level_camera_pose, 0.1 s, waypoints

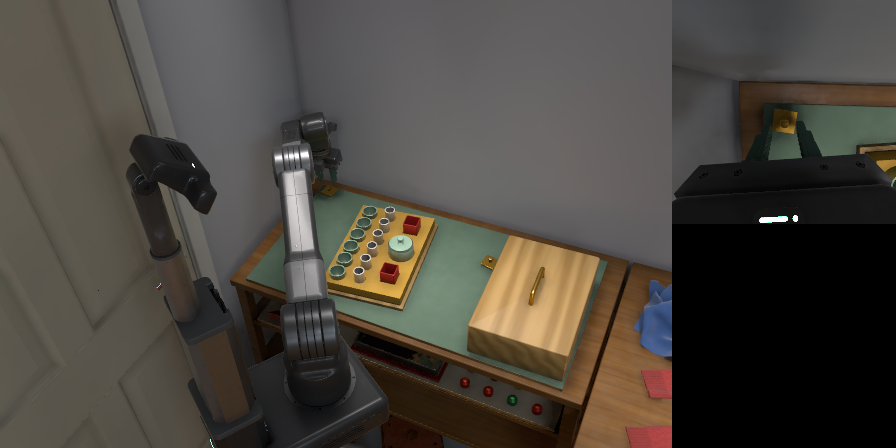R -149 1371 1762, 7 98 16, 93 0 -37, 35. Base. Camera 1445, -6 66 75, 100 9 0
R463843691507598516593500463035 B500500500

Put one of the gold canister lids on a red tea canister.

R463844690506599516593500463035
